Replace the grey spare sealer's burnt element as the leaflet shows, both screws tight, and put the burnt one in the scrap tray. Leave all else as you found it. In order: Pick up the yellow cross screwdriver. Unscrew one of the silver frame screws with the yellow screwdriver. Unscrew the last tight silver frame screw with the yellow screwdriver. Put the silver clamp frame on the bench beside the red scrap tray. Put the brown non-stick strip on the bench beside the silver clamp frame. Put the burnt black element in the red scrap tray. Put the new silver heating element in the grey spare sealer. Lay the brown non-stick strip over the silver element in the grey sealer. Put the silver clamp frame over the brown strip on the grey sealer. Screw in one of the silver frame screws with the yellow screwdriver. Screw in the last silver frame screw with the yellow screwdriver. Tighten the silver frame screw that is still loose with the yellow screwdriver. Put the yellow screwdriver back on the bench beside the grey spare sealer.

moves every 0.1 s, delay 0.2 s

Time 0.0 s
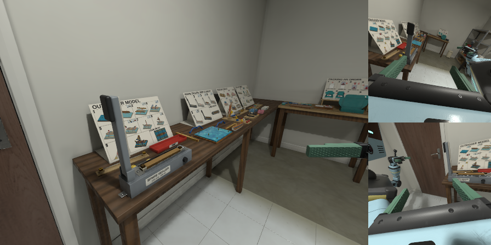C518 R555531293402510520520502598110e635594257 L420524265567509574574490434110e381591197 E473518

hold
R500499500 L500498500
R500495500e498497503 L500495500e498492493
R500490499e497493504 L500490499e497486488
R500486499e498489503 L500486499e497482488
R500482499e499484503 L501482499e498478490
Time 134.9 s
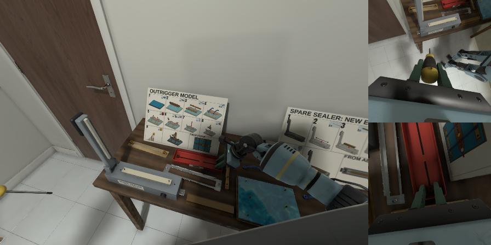C541 R544657352454588513527500596021e611600280 L395574285534588533570500428033e359544194 E490541

R477474506
R463482510500501501505e475505517
R453489512500502501500e466509518
R450494513500502501500
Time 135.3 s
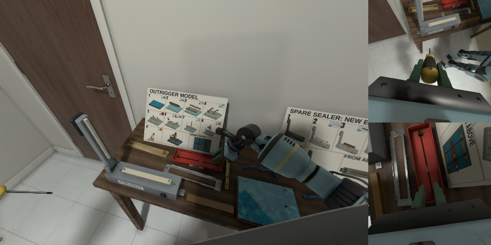C541 R535645355454588513528500596026e606599286 L394574285533588533570500428033e359544194 E490541

R447496514501502501500
R448497515501502501500
R447497514501502502500
R448497514501502502505
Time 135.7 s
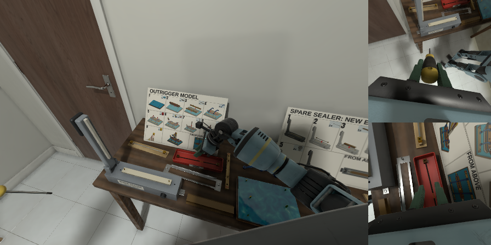C541 R512643361453587515531500595026e588600295 L395574285533588533570500428033e359544194 E490541

R449497514501502501500
R449499514501502501504
R451502513501503502500
R460508510
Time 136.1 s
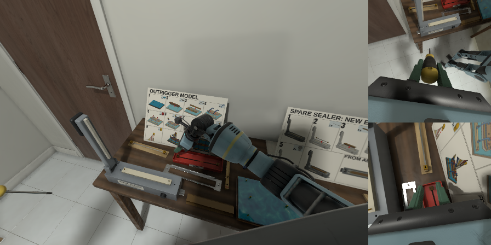C541 R490642368451586517533500594031e568598302 L395574285533588533570500428033e359544194 E490541

R474514507
R487514504
R496508502
hold
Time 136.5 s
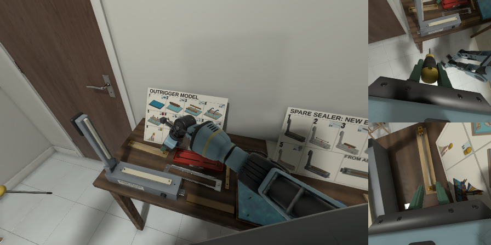C541 R477647371451585518535500594030e555595303 L395574285534588533570500428033e359544194 E490541

hold
hold
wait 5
R501508499500501500490
R501515498500502500500
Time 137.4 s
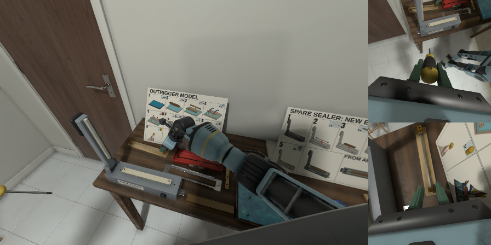C541 R477648371451585519535500594030e554595303 L395574285534588533570500428033e359544194 E490541

R501517498
R500513500
R500509499
hold
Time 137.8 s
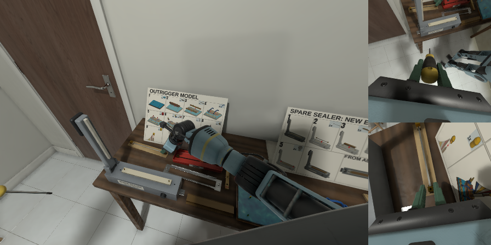C541 R477653371451585519537500593020e553597302 L395574285534588533570500428033e359544194 E490541

hold
R501500501500500500495
hold
hold
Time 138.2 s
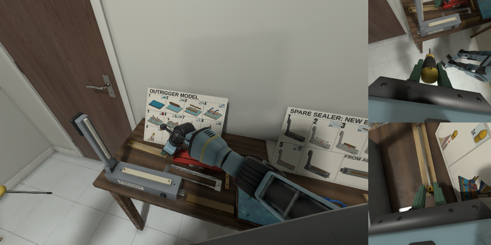C541 R477655371451585519537500593020e553597301 L395574285534588533570500428033e359544194 E490541

hold
R499500499500500500485
hold
R500500500
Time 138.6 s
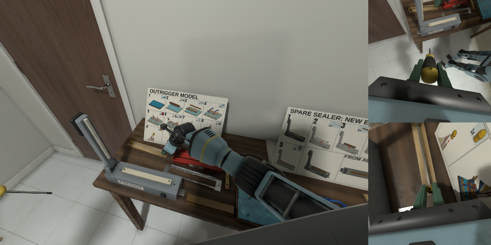C541 R477655371451585519537500593013e553597301 L395574285534588533570500428033e359544194 E490541

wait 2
R500480499
R501461496e513497504
R503454490e517498503
R505460481e520502501
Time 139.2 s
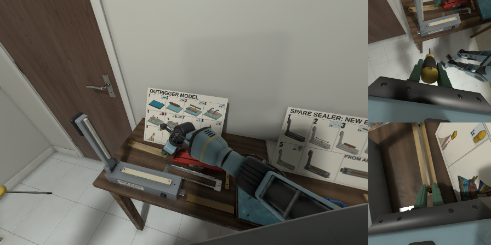C541 R477649370451585520537500593013e556596302 L395574285534588533570500428033e359544193 E490541

R507469470500498500500
R509479461499497500500
R510489455499497500500
R510497452499497500500
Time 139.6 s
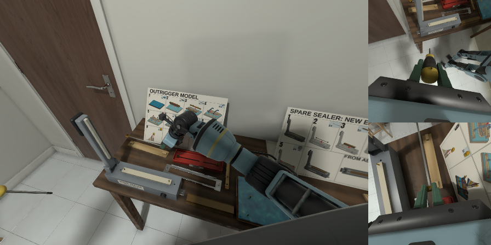C541 R479633360451585519535499594013e567599301 L395574285534588533570500428033e359544194 E490541

R510501451500497500500
R510503452500497500500e521516481
R510506456499497500500
R508509461499497500500
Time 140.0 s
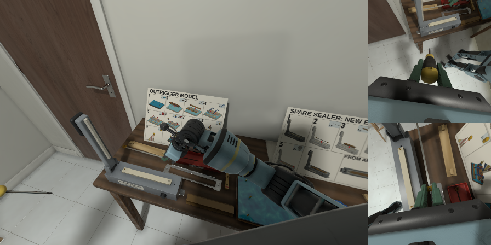C541 R484631340450585517532499595013e577605294 L395574285534588533570500428033e359544194 E490541

R506513472
R503516483
R502511492
hold
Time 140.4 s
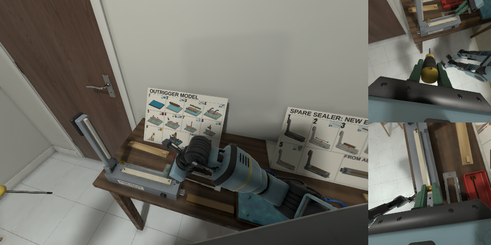C541 R487636325450585515529500596013e583610287 L394574285534588533570500428033e359544194 E490541

R500500500
hold
hold
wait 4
R500504500
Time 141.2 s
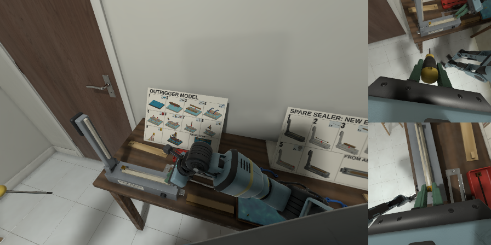C541 R487638324450585515529500596013e583610287 L395574285534588533570500428033e359544194 E490541

R500508500
R500509500
R500508500
R500505500
hold
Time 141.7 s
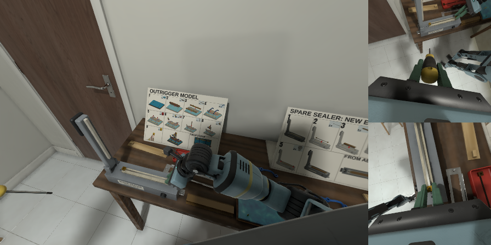C541 R487641324450585515529500596013e583611286 L395574285534588533570500428033e359544194 E490541

hold
R500501500500500500514
hold
R500501500500500500508
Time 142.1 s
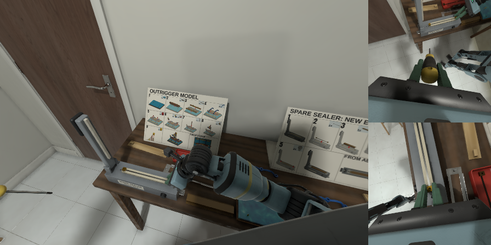C541 R487641324449585515528500596013e583611285 L394574285534588533570500428033e359544194 E490541

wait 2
R500500500500500500497
hold
R500500500500500500509
R501491500
R502477499
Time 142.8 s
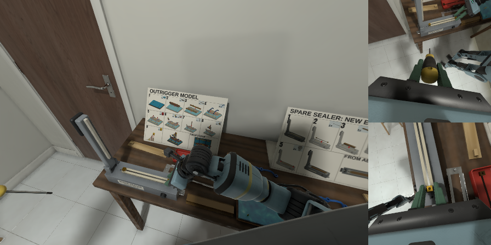C541 R487642324450585515528500596022e583611285 L395574285534588533570500428033e359544194 E490541

R511469496500500499504
R526478490499500497500
R539488485499499496507
R547495482499499495500
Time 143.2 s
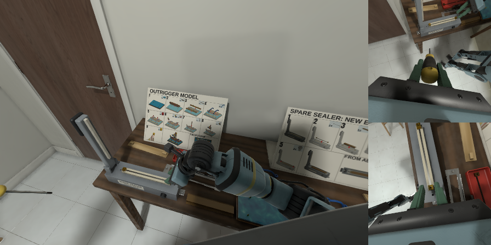C541 R490633323450586515528500596025e588608287 L395574285534588533570500428033e359544194 E490541

R550502481498499494508
R550509481498499494500
R543519484498500495500
R533529487498500497500
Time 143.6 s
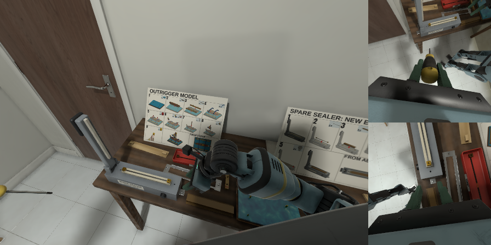C541 R510631314457589513527500596040e606603281 L394574285534588533570500428033e359544194 E490541

R521536492499499498500
R511540496
R505532498500500500505
R502515499
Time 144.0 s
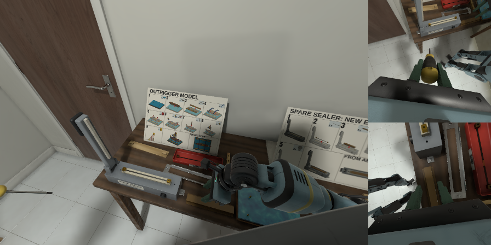C541 R523644309461591511527500596040e615603271 L394574285534588533570500428033e359544194 E490541

hold
R500500500500500500497
hold
hold
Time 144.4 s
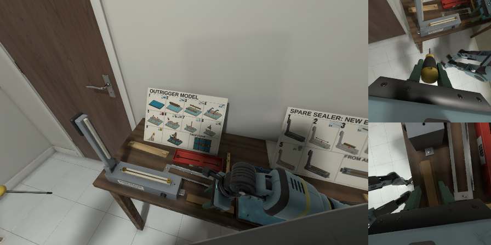C541 R524651309460591511527500596045e615603270 L394574285534588533570500428033e359544194 E490541

hold
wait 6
R500507499500501500495
R500514498500501500492
R500516499
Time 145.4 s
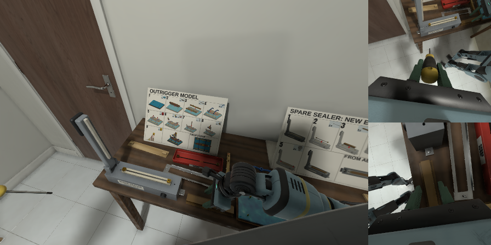C541 R524652309461591511527500596037e615604269 L395574285534588533570500428033e359544194 E490541

R500514500
R500508500
R500503500
hold
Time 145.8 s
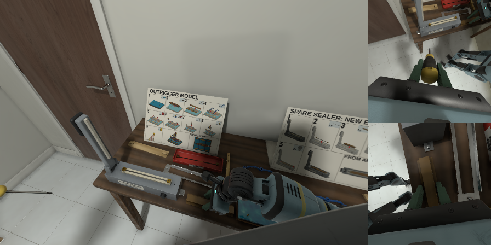C541 R524657308461591511527500596034e614605268 L395574285534588533570500428033e359544194 E490541

R500500500500500500493
hold
hold
hold
R500500500500500500473
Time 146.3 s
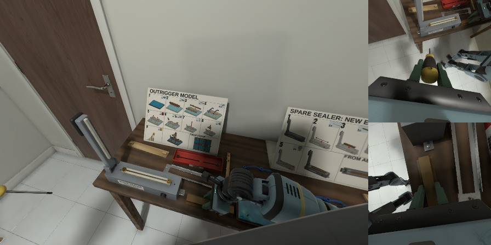C541 R524658309461591511527500596027e614605268 L395574285534588533570500428033e359544194 E490541

hold
hold
hold
R500479500
R499457500
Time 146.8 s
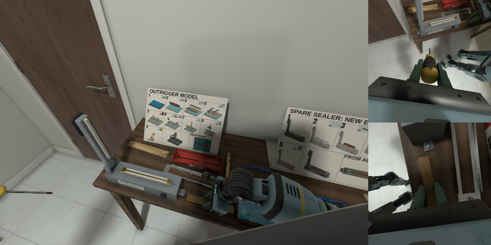C541 R524658309461591511527500596025e614605268 L395574285534588533570500428033e359544194 E490541

R495451502
R487455504
R474463509
R463475513
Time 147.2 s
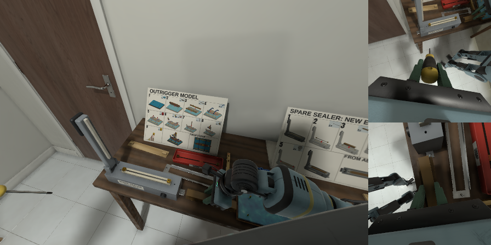C541 R522641309461591511528500596025e613602275 L394574285533588533570500428033e359544194 E490541

R457487515
R453494516
R452498516501501500500
R453499516e451505516
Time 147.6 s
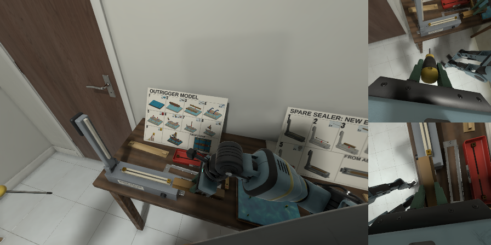C541 R506631315461591511527501596025e594605287 L395574285533588533570500428033e359544194 E490541

R453500516e452502513
R453500516
R453500517
R453501516
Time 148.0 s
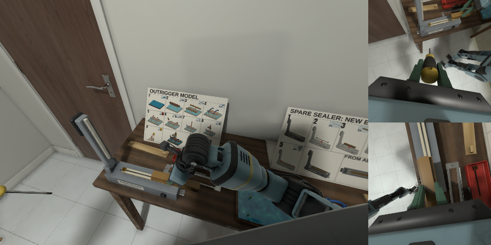C541 R485631322461591511528500596025e573606294 L395574285533588533570500428033e359544194 E490541

R456504515
R461507514
R472513510
R483516507
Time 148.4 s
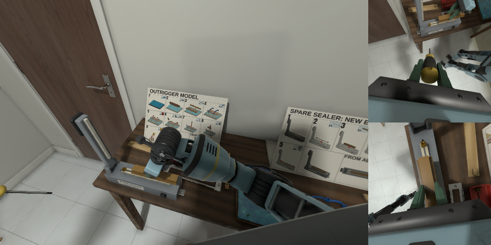C541 R465632330461592511528500596025e554602298 L395574285533588533570500428033e359544194 E490541

R493511503
R499504501
hold
hold
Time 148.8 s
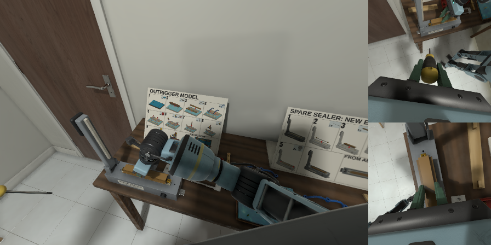C541 R459637332461591512528500596025e550601297 L395574285534588533570500428033e359544194 E490541

hold
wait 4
R500503500
R500506500
R500508499
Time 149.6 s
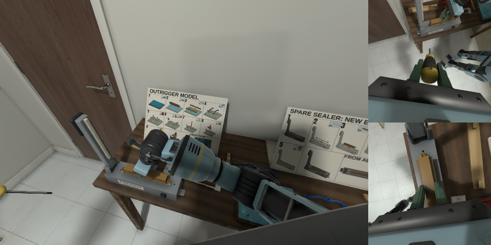C541 R459638332461591512528500596025e551602297 L395574285534588533570500428033e359544194 E490541

R500507500
R500505501
R501503502
R500502499499500499500
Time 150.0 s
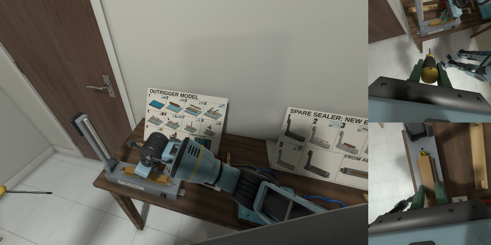C541 R459641332461591512528500596025e551602296 L395574285534588533570500428033e359544194 E490541

R500501498500500499500
R499500499
R500501501
R500502501
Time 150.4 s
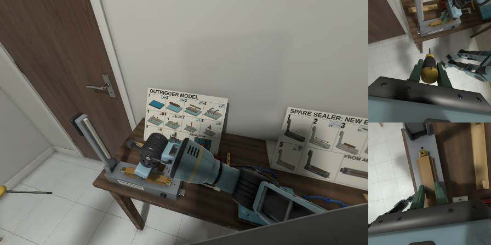C541 R459641332462592512528500596025e550602296 L395574285534588533570500428033e359544194 E490541

R500503500
R500504500
R500504500
hold
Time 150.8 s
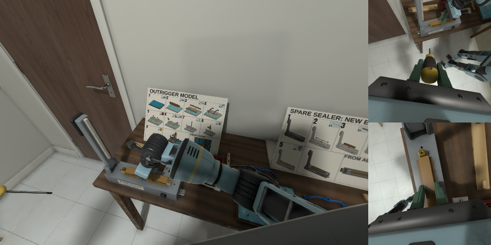C541 R459643332461592512528500596025e550603296 L395574285534588533570500428033e359544194 E490541

hold
hold
R500501500500500500515
hold
R500501500500500500505
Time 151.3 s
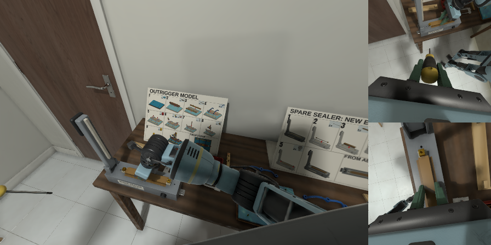C541 R459643332461591512528500596029e551603296 L395574285534588533570500428033e359544194 E490541

hold
hold
hold
R501492500
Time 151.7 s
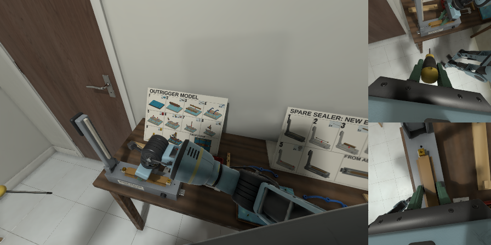C541 R459643332461591512528500596034e551603296 L395574285534588533570500428033e359544194 E490541

R502477500e499495504
R511471502500500500506e507495506
R526477504e521498506
R540487506500502500509
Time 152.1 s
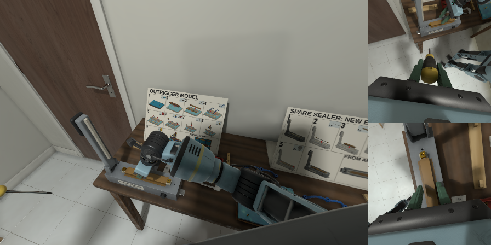C541 R461635332461591512528500596040e552602297 L394574285534588533570500428033e359544194 E490541

R548493507500502501500
R552498508500502502508
R553500508
R551503508500502501510
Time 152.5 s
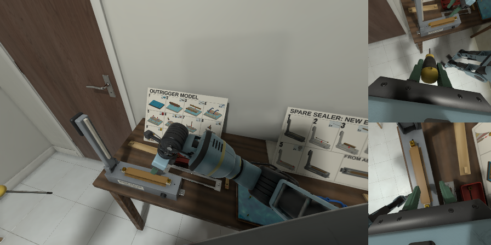C541 R481632335460591513531500595057e570603297 L394574285534588533570500428033e359544194 E490541

R551508509500502501500e544503485
R545516507500502501503
R535526506
R522533504
